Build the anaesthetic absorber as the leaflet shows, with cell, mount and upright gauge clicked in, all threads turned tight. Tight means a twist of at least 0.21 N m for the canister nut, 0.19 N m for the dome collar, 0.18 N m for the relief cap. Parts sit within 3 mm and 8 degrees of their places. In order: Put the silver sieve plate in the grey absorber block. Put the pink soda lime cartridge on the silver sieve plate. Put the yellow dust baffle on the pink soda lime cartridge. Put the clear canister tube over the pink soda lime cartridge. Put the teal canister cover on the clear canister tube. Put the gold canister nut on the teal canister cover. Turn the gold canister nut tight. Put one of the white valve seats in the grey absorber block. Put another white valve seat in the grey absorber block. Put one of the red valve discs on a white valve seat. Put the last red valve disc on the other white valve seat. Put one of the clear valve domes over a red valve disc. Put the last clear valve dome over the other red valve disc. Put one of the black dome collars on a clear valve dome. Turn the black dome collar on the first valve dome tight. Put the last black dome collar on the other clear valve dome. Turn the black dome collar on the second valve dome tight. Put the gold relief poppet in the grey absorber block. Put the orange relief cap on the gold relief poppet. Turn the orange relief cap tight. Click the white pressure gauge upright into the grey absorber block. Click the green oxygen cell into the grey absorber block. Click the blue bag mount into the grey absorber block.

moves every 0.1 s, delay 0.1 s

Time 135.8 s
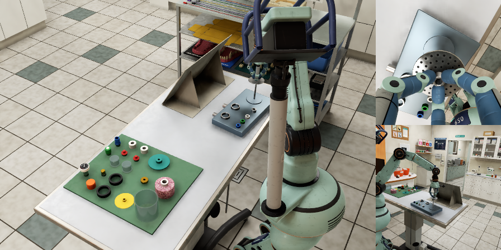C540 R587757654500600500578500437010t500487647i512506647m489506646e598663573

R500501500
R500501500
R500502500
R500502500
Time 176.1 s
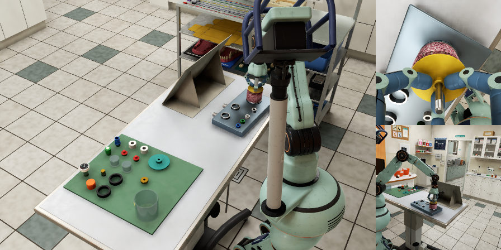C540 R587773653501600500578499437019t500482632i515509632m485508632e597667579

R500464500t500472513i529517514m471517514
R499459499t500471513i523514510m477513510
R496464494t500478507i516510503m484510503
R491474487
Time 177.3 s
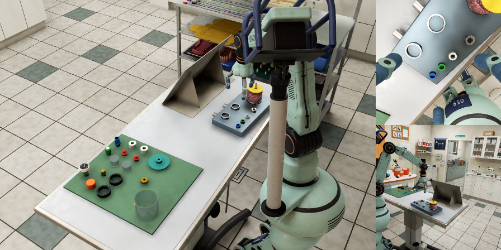C540 R562753618501600501592500460103t500440647i551530647m449530646e596652548

R464506449499489500500
R463506448499489500500
R464505449499489501500
R464505449499488501500
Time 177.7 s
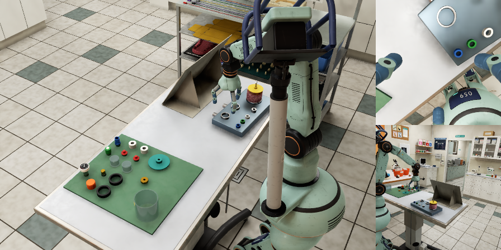C540 R547755595501600501597499477103t500440647i551530647m449530646e598650540

R463506449499488501500
R463506449499488501500
R463506448499489501500
R463506449499489501500
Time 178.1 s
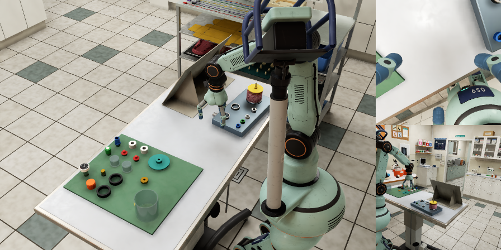C540 R531758573501600501600499494103t500440647i551530647m449530646e597650537

R462506449499488501500
R463506449498489501500
R463506448498489501500
R462505448499488501500
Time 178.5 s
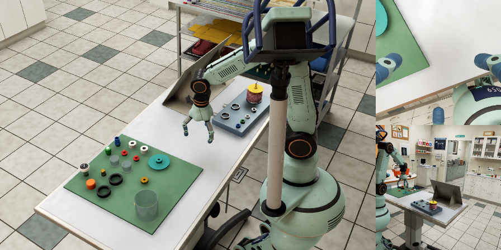C540 R516760551501600501599499511103t500440647i551530647m449530646e590651537

R462505448499488500500
R462506447499489500500
R462507448499489501500
R462507448499488501500
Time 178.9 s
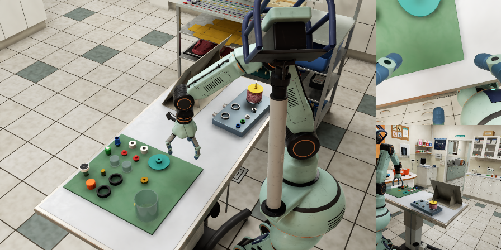C540 R500762528501600501596499528103t500440647i551530647m449530646e576655534

R462506448499488501500
R462506448499489501500
R462506448499489501500
R463506449499488500500
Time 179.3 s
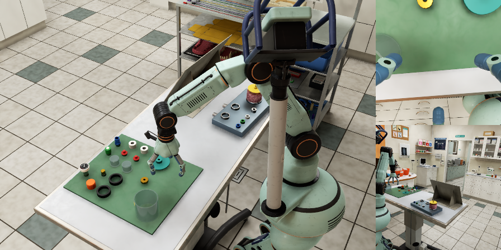C540 R484764506501600501590499544103t500440647i551530647m449530646e561662525

R465506452499489500500
R468506455499490501500
R475505466499493501500
R482503476499495501500
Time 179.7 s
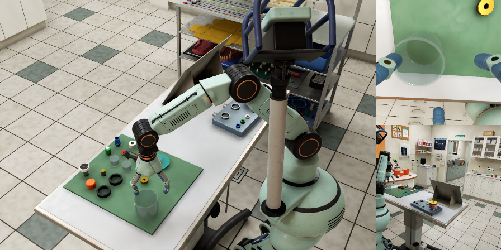C540 R470767486501600501582499557103t500440647i551530647m449530646e548673515

R491502488
hold
hold
hold
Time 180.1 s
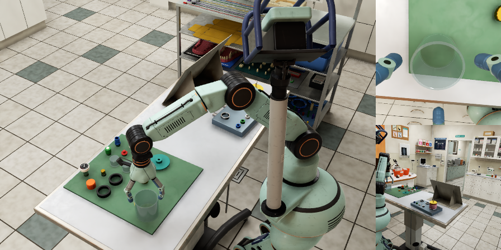C540 R467767481500600500580500560103t500440647i551530647m449530646e544677511

R499508500
R499516499
R499520499
R500519500
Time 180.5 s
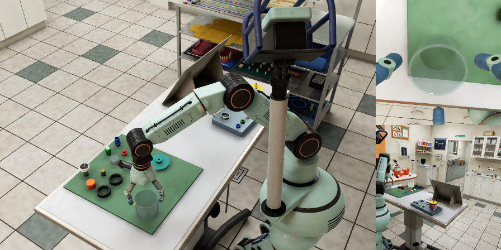C540 R466772481500600500580500560103t500440647i551530647m449530646e543678511

R501516500500499500500
R501511500
R500505500
R500502500
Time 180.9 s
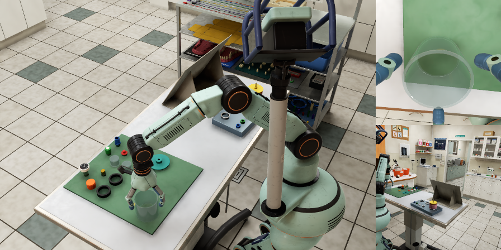C540 R467778481500600500580500560103t500440647i551530647m449530646e541680510

hold
hold
Rt500506500i496497500m505497500
hold
Ri496497500m505497500
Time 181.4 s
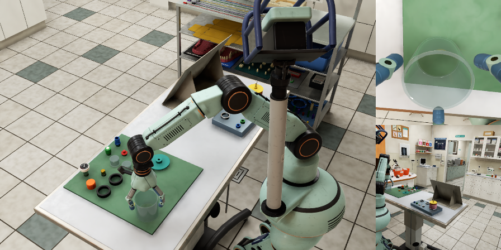C540 R467778481500600500580500560098t500443647i550528647m451528646e541681510

Ri495498500m505497500
Ri495498500m505497500
Rt500501500i495498500m505497500
Rt500503500i500499500m500500501
Rt500504500
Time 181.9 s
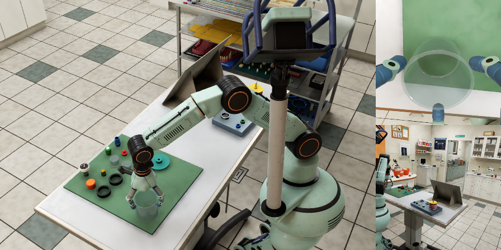C540 R467778481500600500580500560089t500447647i545526647m455526647e541681510

Rt500499500i499500500m501500500
Rt500503500i493496500m508496499
Rt500508499i487493499m513492498
Rt500512499i484491498m516491498
R499498500
R500488500
R502478502
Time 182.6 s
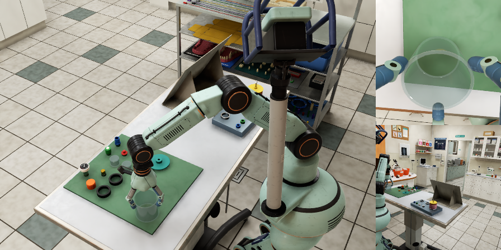C540 R467777481500600500580500560085t500448647i544525647m457525647e541681510

R508473511
R516474523500501500500
R524477536500505500500
R531482545500510500500
